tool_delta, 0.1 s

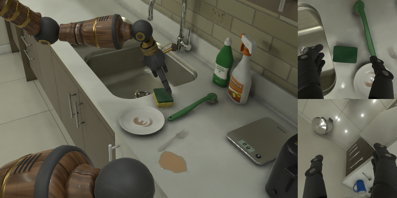R -18 565 267, 0 100 0, 25 0 97, 126, tips 0 -75 145, 23 74 147, 0 74 147, -23 74 147. L 85 678 1070, 40 91 9, 20 0 -98, 121, tips 0 70 145, 23 -69 146, 0 -69 146, -23 -69 146. Camera 1680, 2 58 81, 100 -4 0

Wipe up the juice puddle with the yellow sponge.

R500500500 L496498509500500500498t500498500i500500500m500500500r500500500
